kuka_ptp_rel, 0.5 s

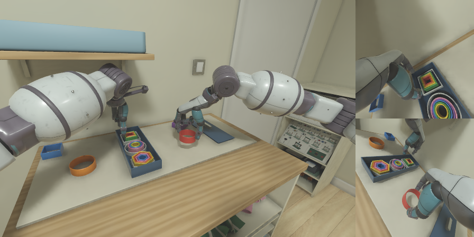R joints 123 50 -75 113 74 -72 34, 745 -112 972, -1 0 -100, 86 51 -1, 42, tips 22 15 153, 21 101 154, 9 54 84. L joints 124 36 -77 88 59 -80 54, 913 129 966, 0 0 -100, -100 -5 0, 40, tips 21 -17 153, 22 -99 155, 9 -55 92. Torso joints 291. Base. Camera 253 195 1288, 81 -42 -40, -45 -89 4

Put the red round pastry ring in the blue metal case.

R: PTP_REL {A1 1.21, A2 -12.17, A3 -1.64, A4 -8.08, A5 -2.99, A6 -0.88, A7 3.17}
R: GRIP(27.6)
R: SET_middle({middle_x 0.0, middle_y 1.1, middle_z -4.4})
L: PTP_REL {A1 -0.81, A2 8.13, A3 1.36, A4 -0.56, A5 2.98, A6 3.71, A7 -8.56}
L: GRIP(39.5)
